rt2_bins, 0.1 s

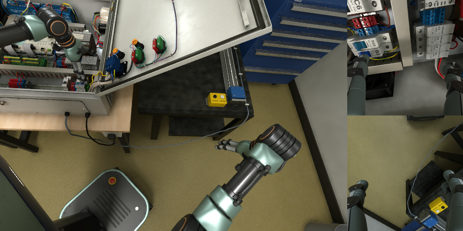R 545 -236 914, 0 0 -100, 0 100 0, 126, tips 0 -75 146, 12 74 147, -12 74 147. L 421 474 843, 17 -12 -98, 82 56 7, 126, tips 0 75 145, 12 -71 150, -12 -74 147. Camera 241 -80 1535, 38 17 -91, 68 -72 15

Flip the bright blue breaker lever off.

0 127 128 128 128 128 128 0 128 128 128 128 128 128 128 128 128 131 132 132 121 136 129 0 128 128 128 128 134 133 128 128 128
